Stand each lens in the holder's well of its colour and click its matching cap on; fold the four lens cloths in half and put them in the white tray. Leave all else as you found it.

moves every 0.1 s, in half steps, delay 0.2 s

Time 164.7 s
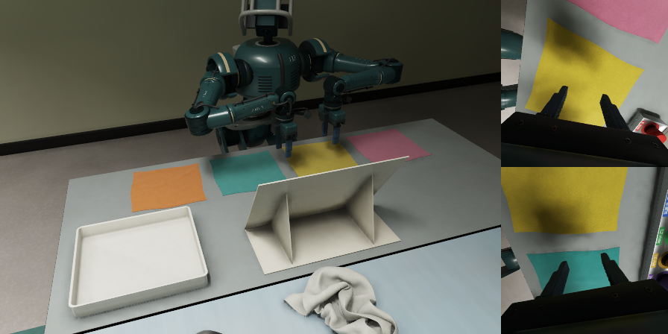C532 R529682571500600500540500408060e456640553 L575682591500600500540500409061e638630632

B497538471
B497536473
B497534474
B497531476
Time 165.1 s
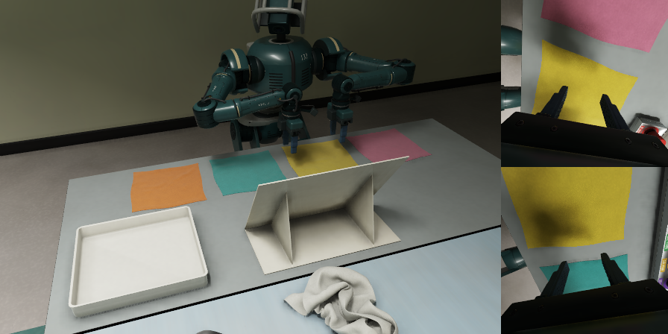C532 R535682578500600500532500405060e461640566 L583682594500600500532500405061e649630629

B497528478
B497523482
B498519485
B499515488
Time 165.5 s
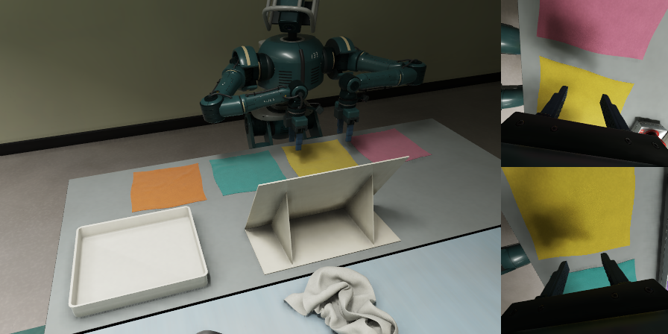C532 R540682582500600500526500404060e466640575 L589682596500600500526500404061e657630626

B499510492
B499505497
hold
hold
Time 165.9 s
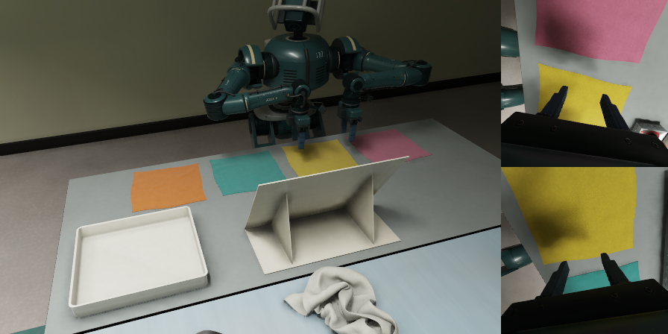C532 R542682584500600500524500403060e468640579 L591682596500600500524500403061e660630625

R500512500 L500512498
R498524500 L497524497
R498540499 L495540497
R498550499 L495550495500502500500
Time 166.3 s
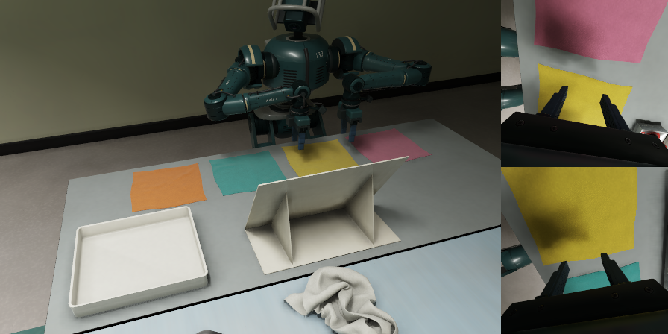C532 R542684584500600500524500403060e467641579 L591684596500600500524500403061e660631625

R496552499 L494552493
R496548499500500498500 L496548493
R498538499 L497538495
R500528500 L498528499
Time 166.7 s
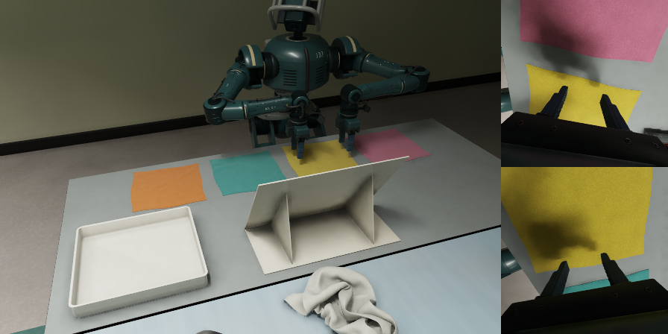C532 R542695584500600500524500403060e466646581 L589695594500600500523500403061e658637624

R500520500 L498522499
R500516500 L498516499
R500514500 L500512500
R500512500 L500512502
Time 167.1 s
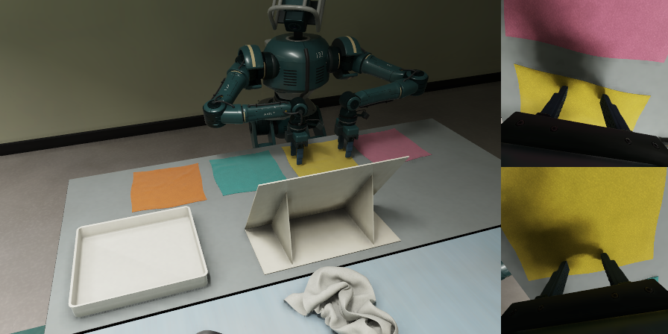C532 R542699584501600500524500403060e465649582 L589700594500600500523500403061e658639624

hold
L500504500
R500506500
hold
R500506500500500500494 L500504500500500500493
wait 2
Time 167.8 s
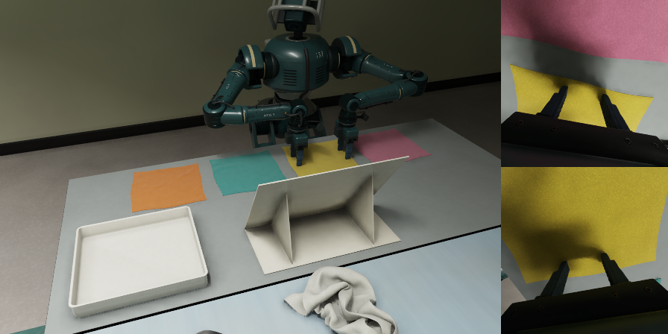C532 R542700584501600499524499403060e465649582 L589701594500600500523499403061e658640624

hold
hold
hold
R500506500500500500492 L500504500500500500492
